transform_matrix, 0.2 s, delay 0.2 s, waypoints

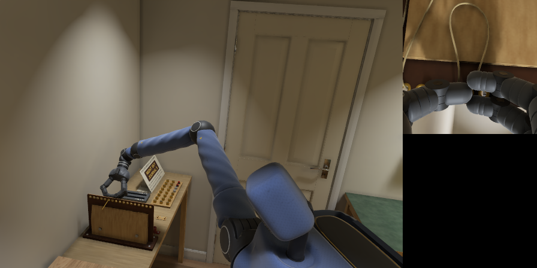R 504 -906 222, 34 73 -59, -91 42 -1, 0, tips 0 -9 157, 15 6 159, -15 7 160. Base. Camera 442 475 1073, -26 -91 -33, -97 25 7
matrix: -0.241 -0.909 0.341 0.504 -0.540 0.417 0.731 -0.906 -0.807 -0.008 -0.591 0.222; gripper: 0.000; thumb: 0.000 -0.009 0.157; index: 0.015 0.006 0.159; middle: -0.015 0.007 0.160
base: 0.000 0.000 0.000

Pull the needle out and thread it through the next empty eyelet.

matrix: -0.241 -0.909 0.341 0.505 -0.540 0.417 0.731 -0.907 -0.806 -0.008 -0.591 0.222; gripper: 0.013; thumb: 0.000 -0.018 0.158; index: 0.015 0.017 0.160; middle: -0.015 0.017 0.160
